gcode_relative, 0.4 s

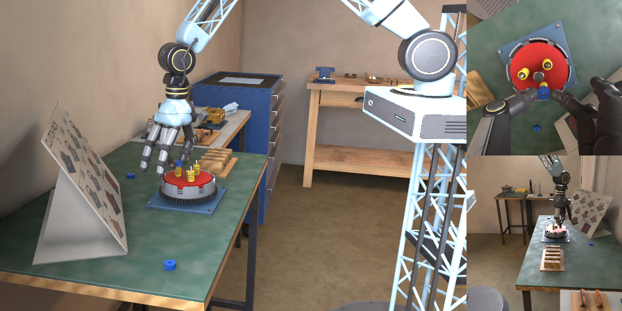R 733 3 965, 0 0 -100, 64 77 0, 20, tips 0 -24 176, 30 95 176, 0 19 177, -30 97 176. Base. Camera 664 1191 1353, -7 -95 -30, -100 6 3

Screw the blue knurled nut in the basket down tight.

G91 G1 X0.3 Y-0.1 Z0.1 A0.0 B-0.1 C-4.7 S5.7
